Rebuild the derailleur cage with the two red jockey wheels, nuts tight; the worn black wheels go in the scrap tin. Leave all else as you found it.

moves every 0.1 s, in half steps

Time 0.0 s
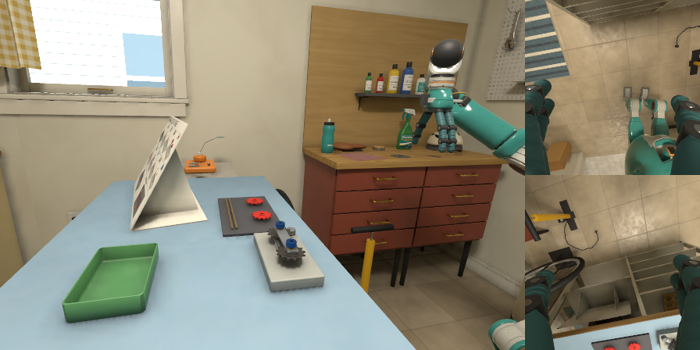C515 R616523442500600500502500400126t500425646i512574647m488574647e655491499 L601511324500600500499500600126t500575645i512426647m488426647e662487298

hold
R500496500e492506501 L500494500
R502484500e482512500 L502482500e502484502
R502468500e476508496 L502468500e504470504
R502456500e477498492 L502456500500500502500e505460506
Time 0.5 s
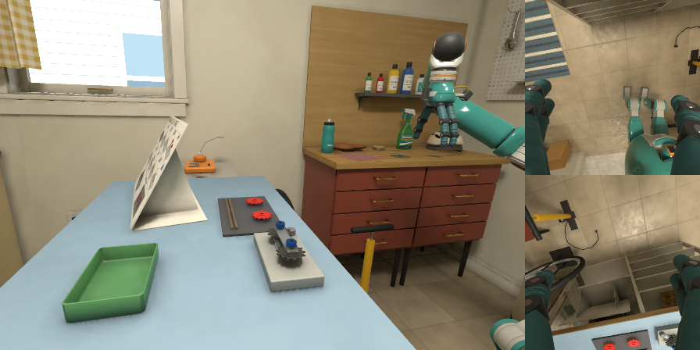C515 R616518442500600500502500400126t500425646i512574647m488574647e652493499 L602505324500600500499500600126t500575645i512426647m488426647e662484299

R502446500500500502500e485482489 L502446500e503456510
R500448500e497468492 L502448500e501456512
R500456500e504460496 L500456502e503458510
R500462500e506460495 L500462500e503460506
R500462498e506460497 L500462500e503460506
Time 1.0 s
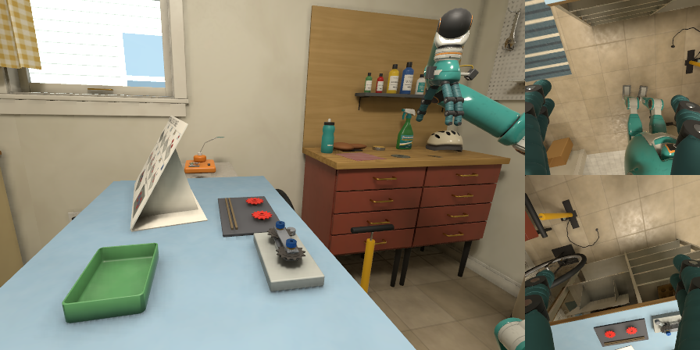C515 R616505442499600500502500400126t500425646i512574647m488574647e651484497 L602492324499600500499500600126t500575645i512426647m488426647e663472301

R500460498e506460497 L500458500e503458506
R500458500e506458497 L500458500e503458506
R500458502e506458497 L500458500e503458506
R500462500e506460497 L498464500e503460506
R498472498e506464499 L498474500e502464502
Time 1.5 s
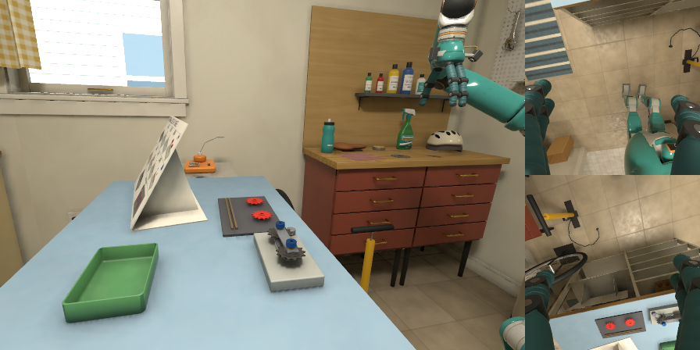C515 R616494442499600500502500400126t500425646i512574647m488574647e653472496 L602481324499600500499500600126t500575645i512426647m488426647e664460303

R496490500500500498500e504476502 L496490500500500498500e500476500
R496502500 L496502500
hold
L500500498
hold
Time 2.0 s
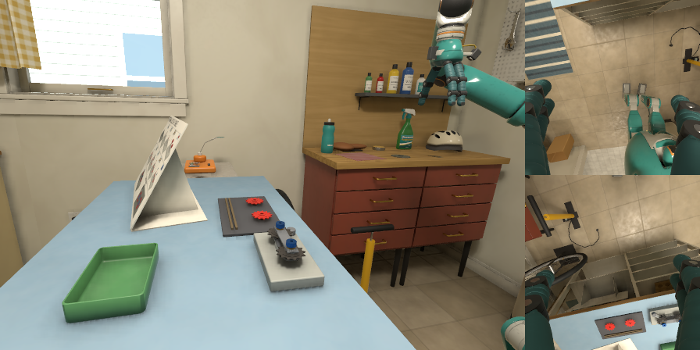C515 R615494442500600500502500400126t500425646i512574647m488574647e653470496 L601481324500600500499500600126t500575645i512426647m488426647e664457303

hold
B502501499
B507502496
B516505490
B525507485
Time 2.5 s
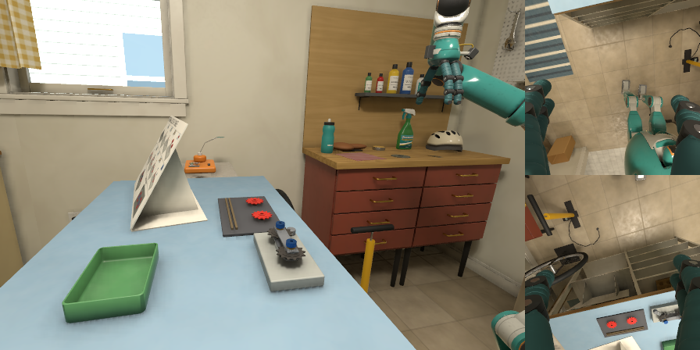C515 R613493443499600500499500400126t500425646i512574647m488574647e651470496 L596481325500600500501500600126t500575645i512426647m488426647e659457303

B534510480
B542512475
B548514471
B554515467
B558516465
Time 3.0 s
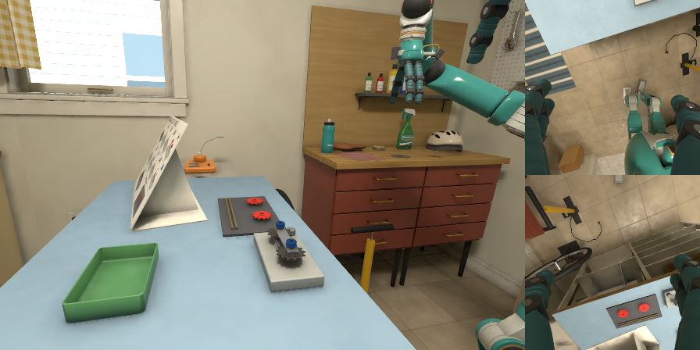C515 R592493449499600500489500401126t500425646i512574647m488574647e638470498 L563481334500600500512500599126t500575645i512426647m488426647e626457305

B562517463
B564518461
B565518461
B565518461
B564517461
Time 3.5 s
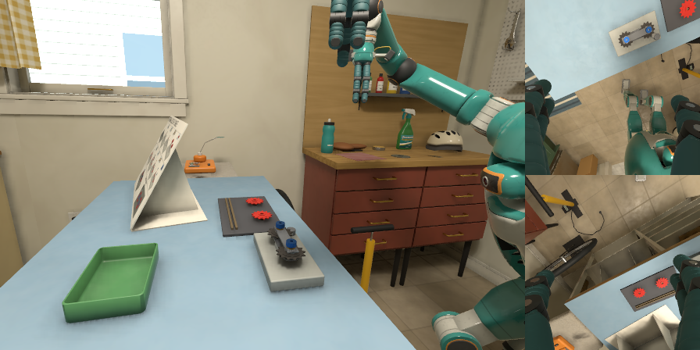C515 R564493461499600500474500403126t500425646i512574647m488574647e617470502 L518481352500600500527500596126t500575645i512426647m488426647e578457313

B562516462
B557516466
B552515469
B546513472
B539511476
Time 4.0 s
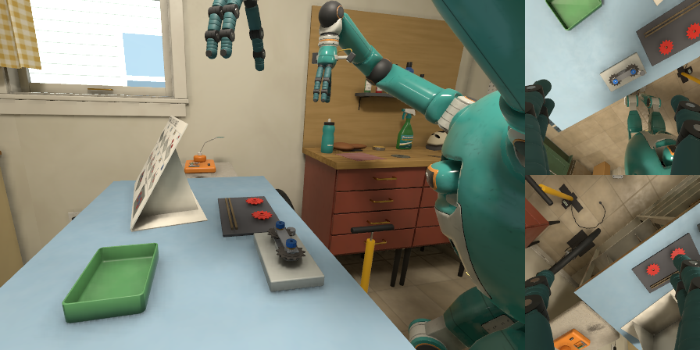C515 R543494474500600500462500407126t500425646i512574647m488574647e601470509 L484481371501600500538500592126t500575645i512426647m488426647e537457327

B531509481
B523507486
B514505491
B505502497
hold
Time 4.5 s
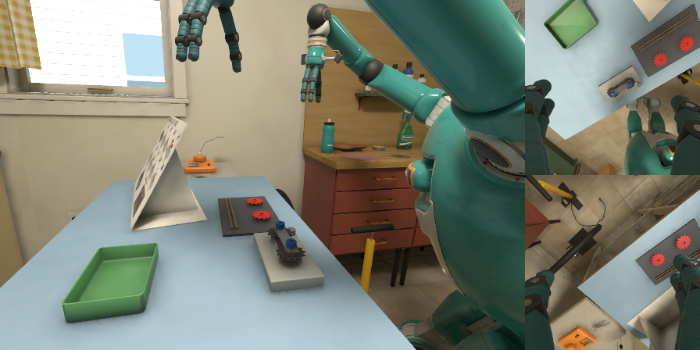C515 R537494479500600500459500409126t500425646i512574647m488574647e595470512 L474481378501600500542500591126t500575645i512426647m488426647e523457333

hold
hold
hold
hold
hold
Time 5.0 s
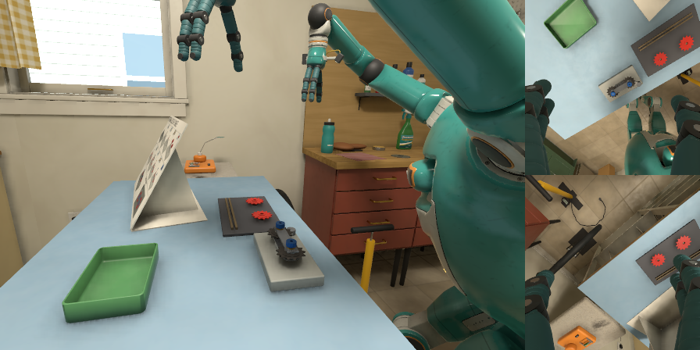C515 R538494479500600500459500409126t500425646i512574647m488574647e595470512 L475481378500600500541500591126t500575645i512426647m488426647e523457332

hold
L516528497500520500500t500492500i500509500m500509500
L529558493500544500500t500488500i500512500m500512500
L539574490500562500500t500489500i500511500m500511500
L543580492500574500500t500491500i500511500m500511500
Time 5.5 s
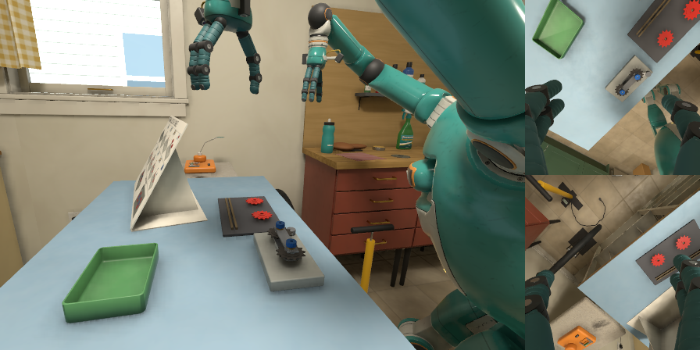C515 R538493479500600500459500409126t500425646i512574647m488574647e595470512 L482494376500600500571500570108t500563646i512438647m488438647e523462322

L547588492500580500500t500493500i500511500m500511500
L547590492500580500500t500494500i500511500m500511500e507534443
L547592490500582498500t500494500i500511500m500511500e509530449
L547594490500582498500t500494500i500511500m500511500e506532457
L547594492500580498500t500493500i500510500m500510500e506534459
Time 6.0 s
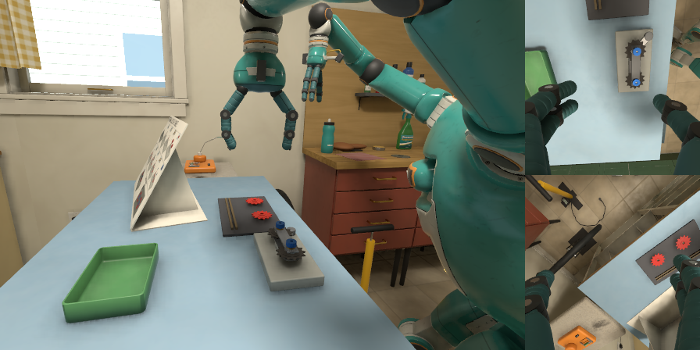C515 R538493479499600500459500409126t500425646i512574647m488574647e595470512 L495520374500600499600500500082t500554646i512455647m488455647e524471308

L545596492500580498500t500492500i500504500m500504500e505532465
L545594492500580498500t500491500i500504500m500504500e505528471
L545588492500578500500t500491500
L541568492500566500500i500508499m500508499
L533542493500552500500t500501500i500501500m500501500
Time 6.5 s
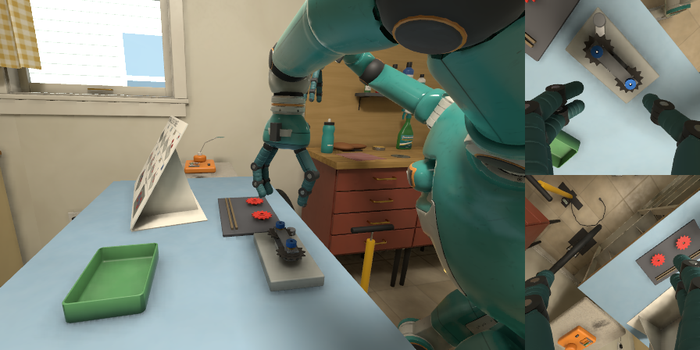C515 R538493479500600500459500409126t500425646i512574647m488574647e595470512 L507542372500600499577500436063t500542646i512462646m488462646e525479300

L518520496500528498500t500495499i500504499m500504499
L506506499500508498500t500499499i500497500m500497500
hold
hold
L496524522500516500500t500496500i500505500m500505500
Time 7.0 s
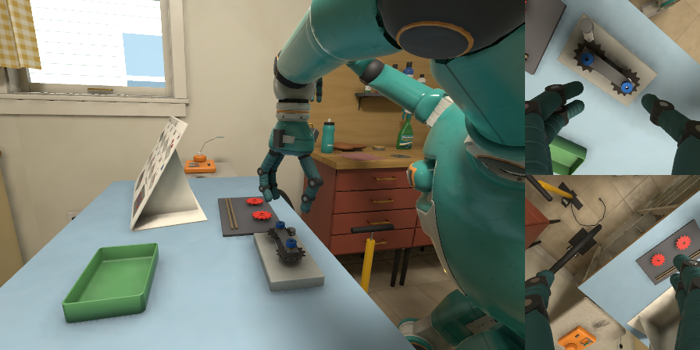C515 R538493479500600500459500409126t500425646i512574647m488574647e595470512 L509544372500600499570499429063t500541645i512460646m488460646e525480299

L494548545500532500500t500488500i500512500m500512500
L493558557500538500500i500512500m500512500
L495556553502538500500t500488500i500512500m500512500e467508553
L497552532502538500500t500498500i500501500m500501500
L499542510502534502500t500489497i500508498m500508498
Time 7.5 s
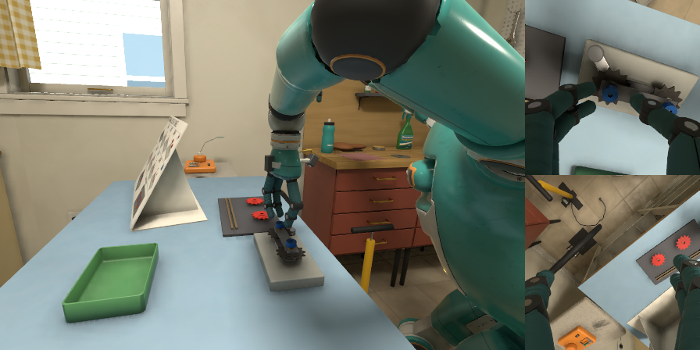C515 R538493479500600500459500409126t500425646i512574647m488574647e595470512 L507559384500600499541499409037t500528645i512473646m488473646e517483312

L500526500500522502500t500497500i500503500m500503500
L500508500500508500500t500496500i500504500m500504500
Lt500497500i500503500m500503500
Lt500481493i500515495m500515495
Lt500497501i500504501m500504501
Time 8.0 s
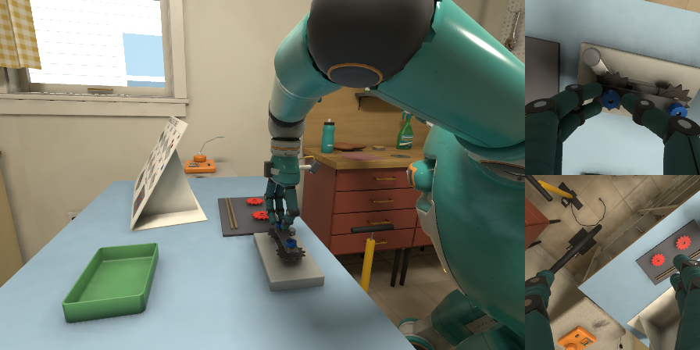C515 R538493479500600500459500409126t500425646i512574647m488574647e595470512 L507561384500600500535500406013t500515642i512484644m488484644e516484312

L500502498t500500502i500502501m500502501
L498502498t500508503i500499502m500495502
L498502498t500505501i500503501
hold
Li500504500m500498500
Lt500492498i500506498m500506499
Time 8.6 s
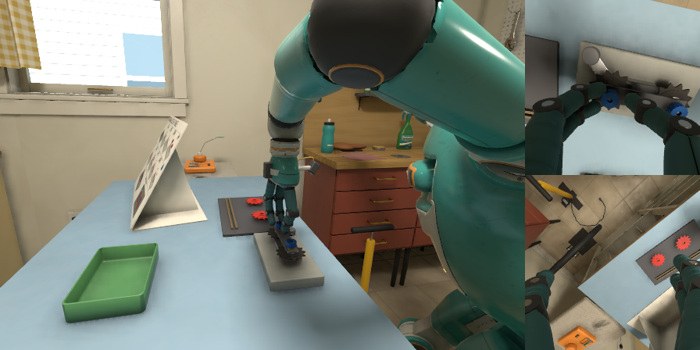C515 R538493479500600500459500409126t500425646i512574647m488574647e595470512 L507561383500600500535500406022t500522645i512485647m488480646e516484312

Lt500477490i500517492m500518493
L500500500500496500500t500466481i500527486m500528488
L500500498500472500500t500469480i500528484m500525487
L500498500500444500500t500470481i500530484m500522489
L502498502500416500500m500521490
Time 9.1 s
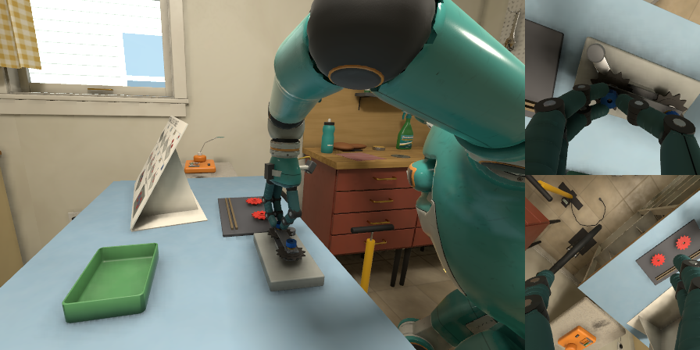C515 R538493479500600500459500409126t500425646i512574647m488574647e595470512 L507562383500600500555500416006t500512642i512489645m488489644e516484312

L502498502500394500500t500473484i500527486m500520491e501492506
L500498502500382500500t500472483m500522490
L500498502500382500500t500471481i500527485m500523488
L500498502502380500500e502490502
L500498502502380500500t500472483i500526486m500521489
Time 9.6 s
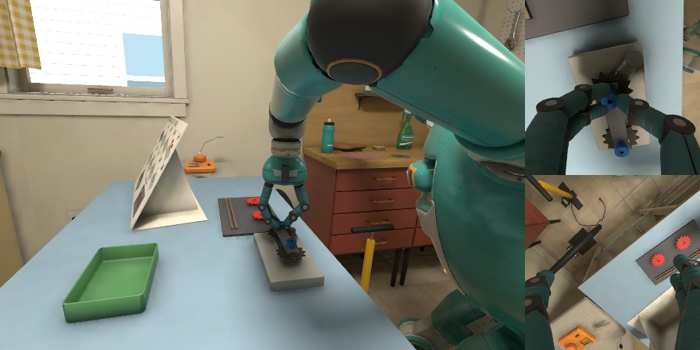C515 R538493479500600500459500409126t500425646i512574647m488574647e595470512 L508562384500600500600500496006t500512642i512490645m488489644e516483313

L500498502500380498500
L498498502500382498500m500521490e500492504
L498498502502380500500t500477488i500522489m500517493
L498498500502380500500t500480490i500519491m500514494
L498498500502382500500e502492504
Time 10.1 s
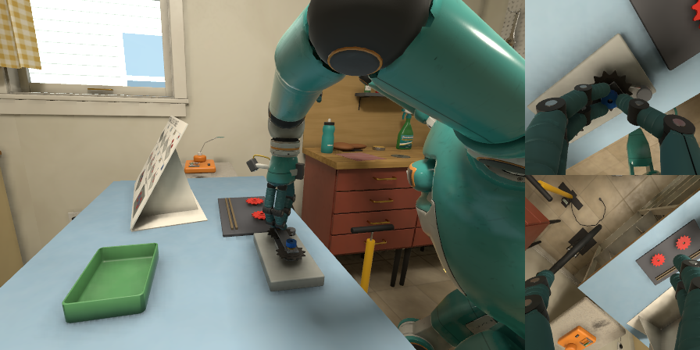C515 R538493479500600500459500409126t500425646i512574647m488574647e595470512 L507561385500600500536500593006t500513643i512489646m488489644e516481314

L498500500500382498500
L498500500500382498500t500476486i500522488m500517492
L498500500502382500500t500473483i500525486m500520490e502492504
L498500498502382500500t500470481i500528484m500523488
L498498498500382500500
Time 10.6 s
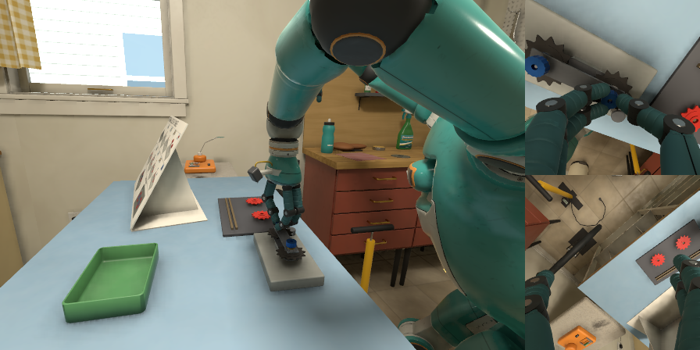C515 R538493479500600500459500409126t500425646i512574647m488574647e595470512 L506561384500600500441500581006t500512642i512489645m488489644e517479314

L498498498500382500500e502490504
L500498498500382500500
L500500498502382500500
L500500498502382500500e504490502
L500498498500382500500
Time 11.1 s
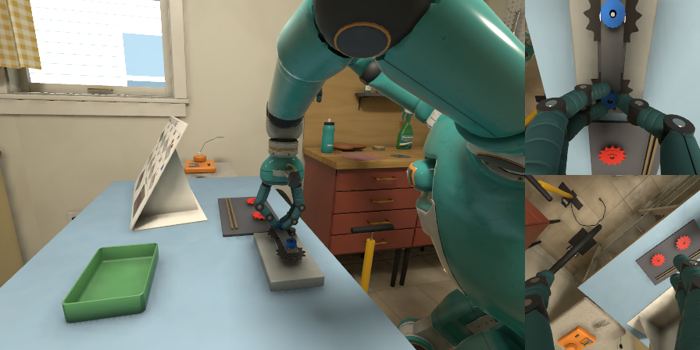C515 R538494479500600500459500409126t500425646i512574647m488574647e595470512 L506561384500600500404500471006t500512642i512489645m488489644e518477314

L500498498500382500500
L502498498500382500500e504490502
L502498498500392500500
L500500500500430500500
L500500500500476500500
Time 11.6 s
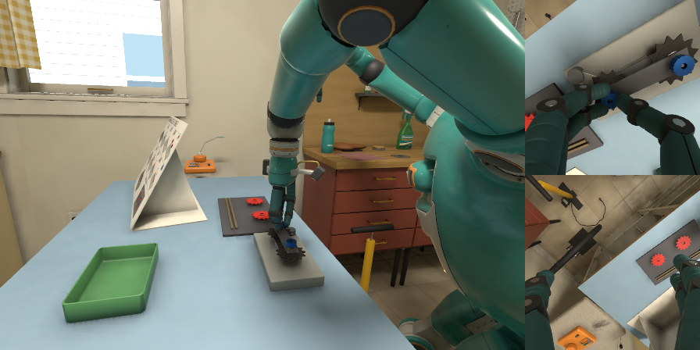C515 R538493479500600500459500409126t500425646i512574647m488574647e595470512 L507561383500600500469500405006t500512642i512489645m488489644e518475315

Lt500473484i500525486m500520490
Lt500474485m500519491
Lt500482491i500518492m500513495
Lt500493497i500506497m500505498
L498500500500504500500t500501500i500499500m500499500
L498500500500528500500t500502500i500498500m500498500
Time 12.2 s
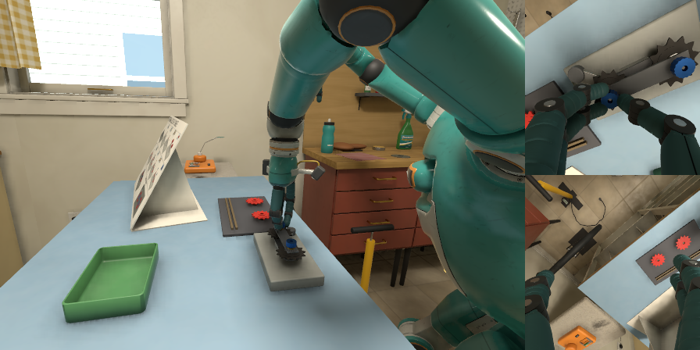C515 R538493479500600500459500409126t500425646i512574647m488574647e595470512 L507561383500600500467500406010t500514643i512487646m488487645e518475315

L498500500500556500500
L498500500498584502500e498502500
L498500502498608502500
L500500502500616500500
L500502502500618500500t500499499i500503498e498508500
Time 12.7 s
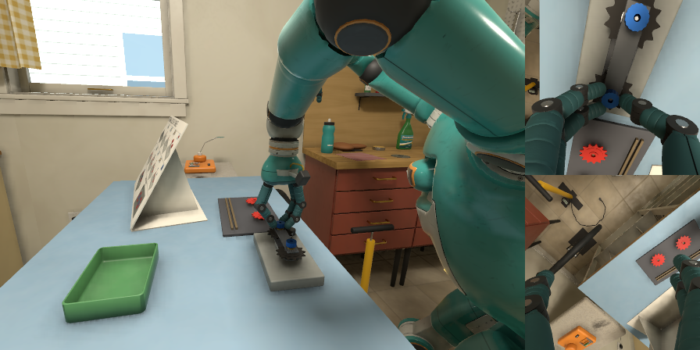C515 R538494479500600500459500409126t500425646i512574647m488574647e595470512 L506561384500600500409500458013t500516643i512485646m488486645e517477314

L498500502500618500500
L500498502498618500500i500503499
L500500502498618502500m500501499e498504500
L500500502500618502500i500504499
L502500502500618500500
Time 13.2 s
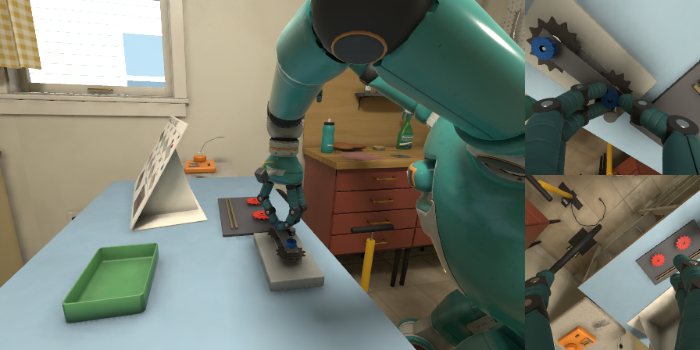C515 R538493479500600500459500409126t500425646i512574647m488574647e595470512 L507561384500600500430500572012t500515643i512486646m488486644e517479314

L502500502500616500500t500498500e498506500
L502500502500618500500i500504499
L502500502500618500500
L502500500500620500500e500502498
L502500500500620502500i500505499
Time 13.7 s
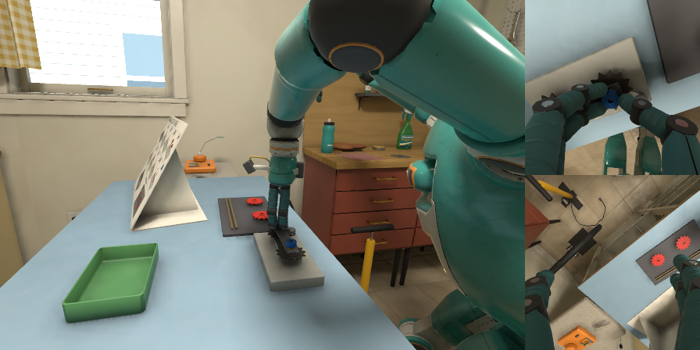C515 R538493479500600500459500409126t500425646i512574647m488574647e595470512 L507561384501600500524499597012t500515643i512486646m488486644e516481314

L504500500498618502500t500498499m500502500
L502500498498618500500
L502500498500618500500i500505498e500506498
L502500498500618500500
L502500498500618500500e500504500
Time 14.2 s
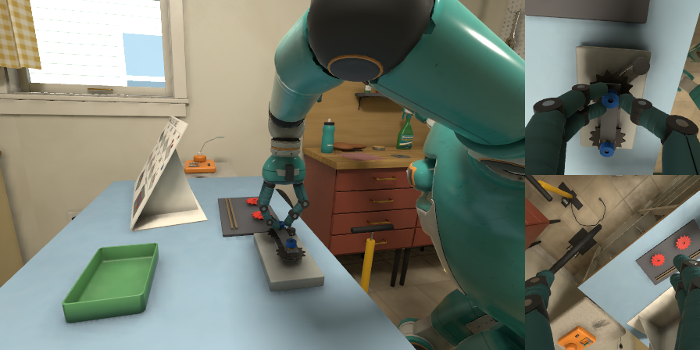C515 R538493479500600500459500409126t500425646i512574647m488574647e595469512 L507561384500600500599500510012t500515643i512487646m488486645e516483313

L502500496498620500500
L500500496498618500500
L500500496500618500500t500497499e502502496
L500500498500618500500
L498500498498608500500m500501499
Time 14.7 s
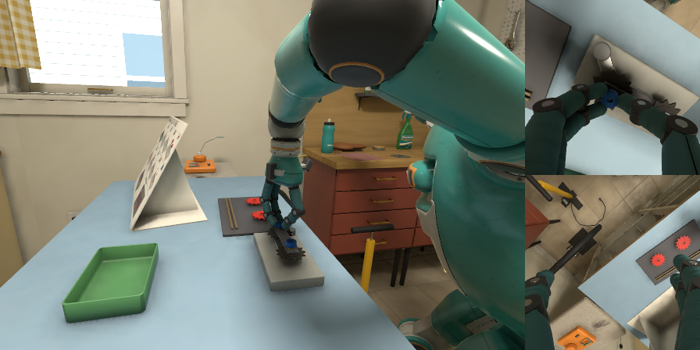C515 R538493479500600500459500409126t500425646i512574647m488574647e595470512 L507561383500600500553500415011t500514643i512486646m488487644e516484312

L498500498500568500500t500498499i500506498
L500500498500524500500
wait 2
L500500500500500500500t500502502i500503499m500497502
Lt500499501i500505499m500500501
Lt500494498i500508497m500504499
Lt500492497m500507498
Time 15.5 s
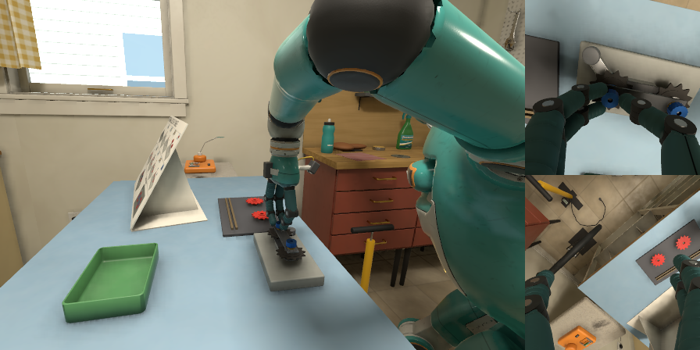C515 R538493479500600500459500409126t500425646i512574647m488574647e595470512 L507561383500600500535500406011t500514643i512487646m488487645e516485312

Lt500495498i500506498m500504499
L500500498500496500500t500496499i500506498
L502500498500472500500
L502500500500444500500t500495499i500507498m500504499e502490500
L502500500500416500500t500494498i500508498m500505499
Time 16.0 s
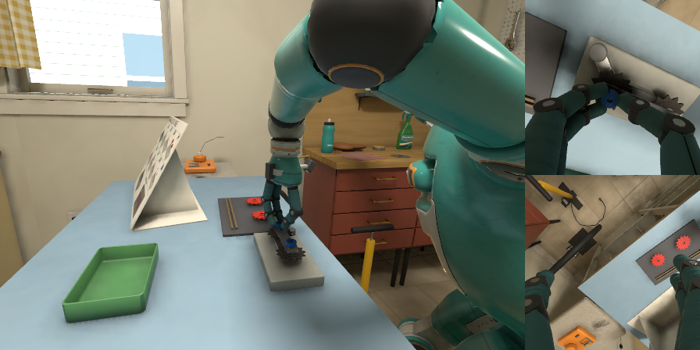C515 R538493479500600500459500409126t500425646i512574647m488574647e595470512 L507561383500600500561500421009t500514644i512487646m488487645e516484312

L502500502500392500500t500493497i500508497m500506498
L502500502500384500500i500508497m500507497e500494502
L502500502502382500500
L500500502502382500500t500493497e502492500
L500500502502382498500
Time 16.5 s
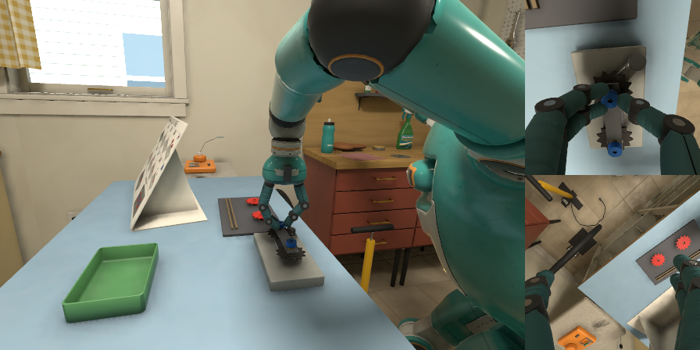C515 R538493479500600500459500409126t500425646i512574647m488574647e595470512 L508561384500600500598500519008t500513644i512488646m488487645e516483313

L500500502500382498500
L500500502500382500500e501492506
L500500502500380500500
L498500500502382500500e502492504
L498500500502382500500
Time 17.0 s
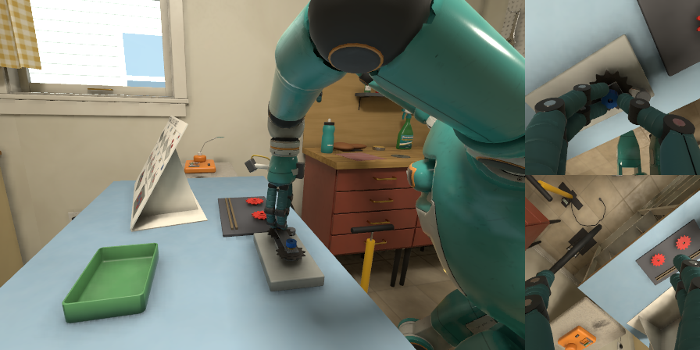C515 R538493479500600500459500409126t500425646i512574647m488574647e595470512 L507561385500600500527500596008t500514644i512488646m488488645e516481314

L498500500500382500500
L498500500500382498500e501492506
L498500500502382498500
L498500498502380500500t500492497i500506498
L498500498500382500500e502492502
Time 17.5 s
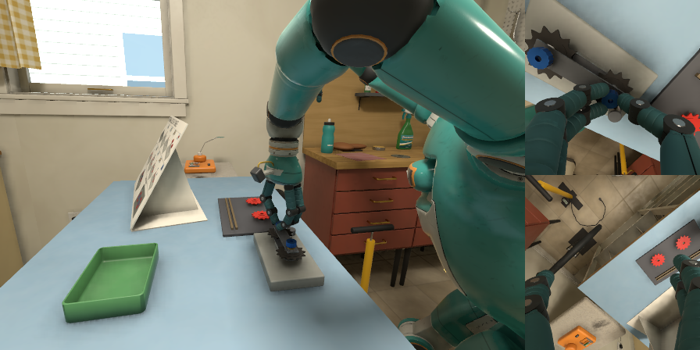C515 R538493479500600500459500409126t500425646i512574647m488574647e595470512 L506561384500600501425500566009t500514644i512488646m488488645e517480314

L498500498500382500500
L500500498500380500500e504488500
L500500498500380500500
L500500498500382500500
L500500498502382500500e504492500
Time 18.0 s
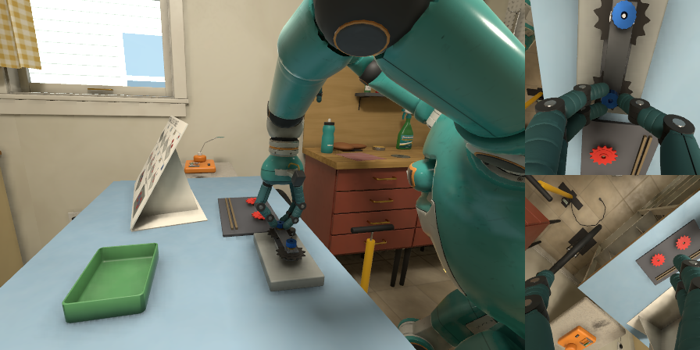C515 R538493479500600500459500409126t500425646i512574647m488574647e595470512 L506561384500600500404499471008t500514644i512488646m488488645e517477315

L500500498502382500500
L502500498500382500500
L502500498500390500500e502490502
L500500498500432500500
L500500498500476500500
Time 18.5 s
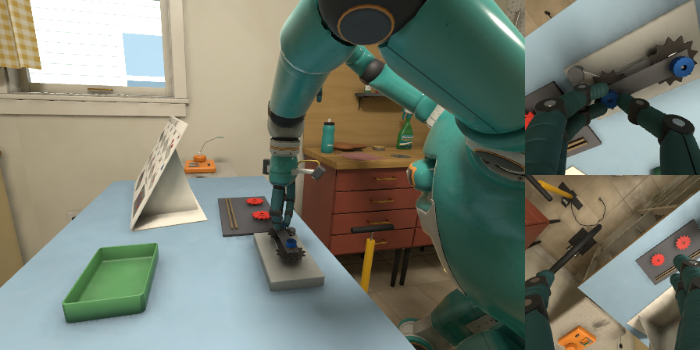C515 R538493479500600500459500409126t500425646i512574647m488574647e595469512 L507561383499600499470499405008t500513644i512488646m488487645e518475315

Lt500494497i500505498m500505498
Lt500493497i500506498m500506498
Lt500494497i500505498m500505498
Lt500498499i500502499m500502499
L500500500500504500500t500501500i500499500m500499500
L500500500500526500500t500502500i500498500m500498500
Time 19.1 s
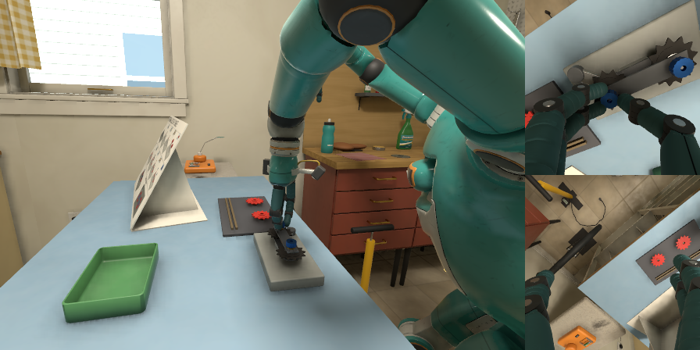C515 R538493479500600500459500409126t500425646i512574647m488574647e595470512 L507561383500600500469499405010t500514643i512487646m488486645e518475315

L498500500500556500500t500502500i500498500m500498500
L498500502500586500500e500502498
L498500502500608500500t500501500
L498500502500616500500
L498500502498618500500m500501500e496506502
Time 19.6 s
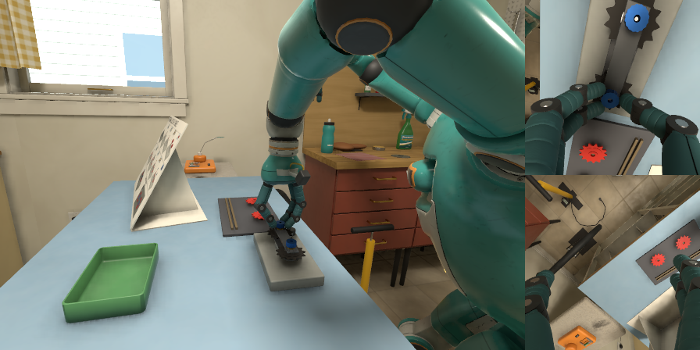C515 R538493479500600500459500409126t500425646i512574647m488574647e595470512 L506561384500600500405500468015t500516644i512484646m488484645e518477314

L500502502498618502500t500501501i500498500m500499501
L500502504500618500500
L500500502500618500500t500501501i500498500e498508498
L502500502500618500500t500502501m500499500
L504500502500620500500i500499500m500499500e498506500
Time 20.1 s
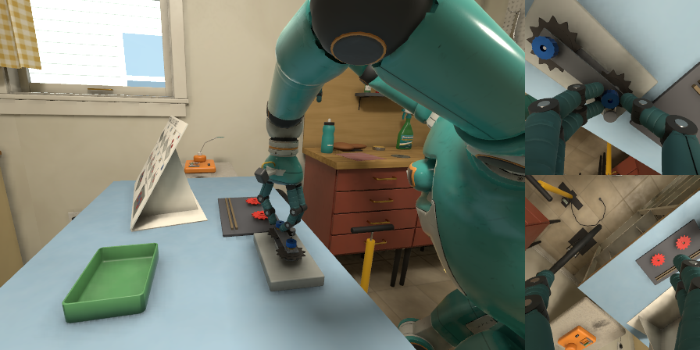C515 R538493479500600500459500409126t500425646i512574647m488574647e595470512 L507561384500600500430500572018t500518645i512482646m488483646e517479314

L502500502500618500500i500499500
L502500500500618502500t500502500m500499500e500504500
L502500500500618502500
L504498500500620500500
L504500500498618500500e498504498
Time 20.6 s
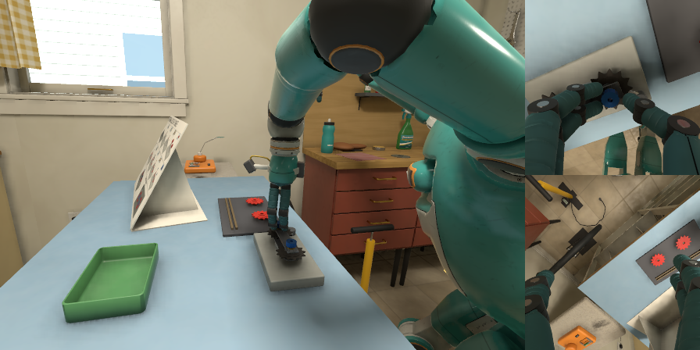C515 R538493479500600500459500409126t500425646i512574647m488574647e595470512 L507561384501600500534499594021t500520645i512481646m488482646e516481313

L502502498498616502500
L502500498500618500500
L502500498500618500500e502502496
L500500498500618500500
L500500498498618500500
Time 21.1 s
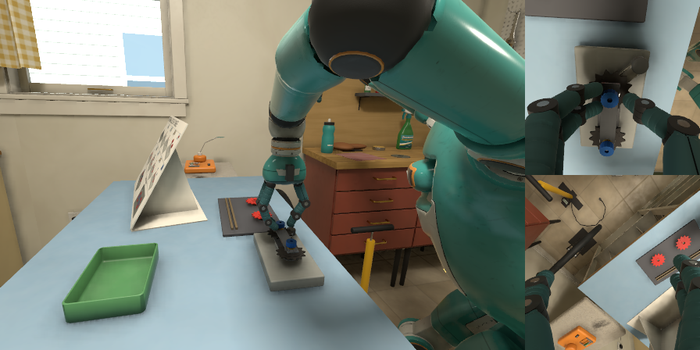C515 R538493479500600500459500409126t500425646i512574647m488574647e595470512 L508561384500600500599500510021t500520645i512481646m488482646e516482313

L500500496498618500500
L500500498500620500500e500504498
L498500498500618500500
L498500498500618500500
L498502498500610500500e500506498
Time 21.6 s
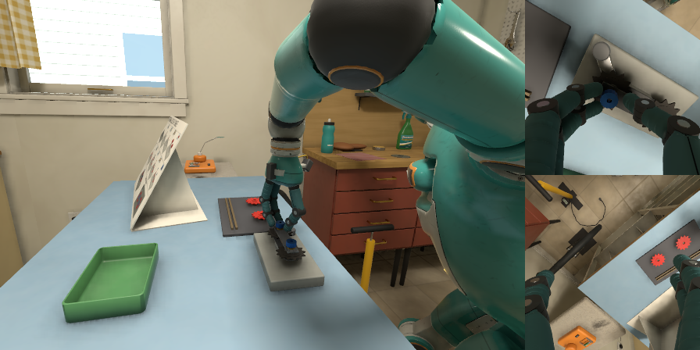C515 R538493479500600500459500409126t500425646i512574647m488574647e595469512 L507561383500600500562499421021t500520645i512481646m488482646e516484312

L498500498500570500500
hold
hold
hold
Lt500497500i500504500m500503500
Lt500496500i500505500
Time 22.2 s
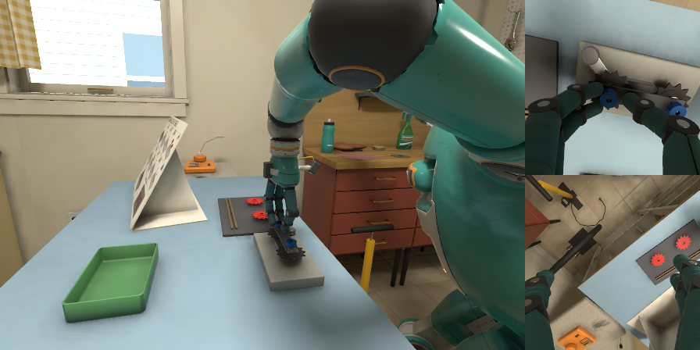C515 R538493479500600500459500409126t500425646i512574647m488574647e595470512 L507561383500600500535500406019t500519645i512483647m488483646e516484312

Lm500504500
Lt500496500i500502500m500504500
Lt500496501i500499500
L500500500500496500500t500496501i500499500m500499501
L500500500500474500500t500495500m500499500
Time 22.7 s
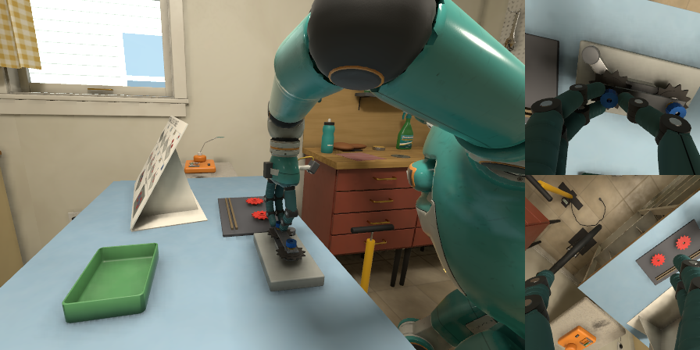C515 R538493479500600500459500409126t500425646i512574647m488574647e595470512 L507561383500600500539500408012t500514646i512484647m488485647e516484312

L500500502500444500500t500497498i500504499m500503499
L502500502500414500500t500493496i500508497m500507497e501492506
L502500504500394500500t500489494i500512496m500510496
L502500504502384500500t500488494m500509497
L500498504502382500500e502490502
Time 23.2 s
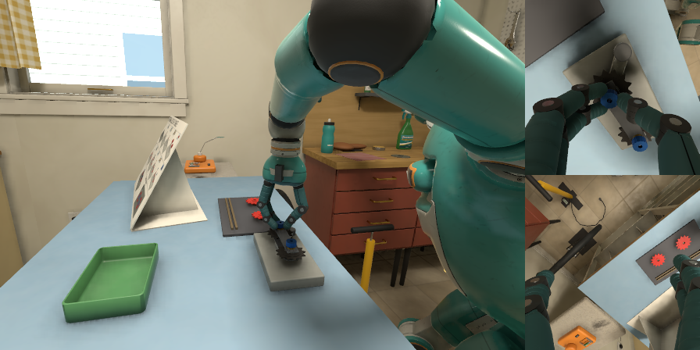C515 R538493479500600500459500409126t500425646i512574647m488574647e595470512 L508561384500600500597500474008t500512645i512486646m488488646e516484312

L500498504500382500500i500509497
L500500504500382500500
L498500502500382500500
L498498502502382500500e502490504
L496498502502380500500
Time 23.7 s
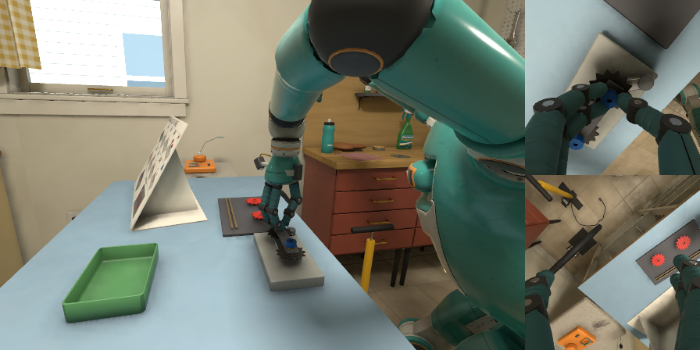C515 R538493479500600500459500409126t500425646i512574647m488574647e595470512 L508561384500600500565500576008t500513645i512486646m488488646e516482313

L496498502500382500500
L496500500500382500500e501492506
L496500500500382500500
L496498500502380500500
L496498498502382500500e504492500
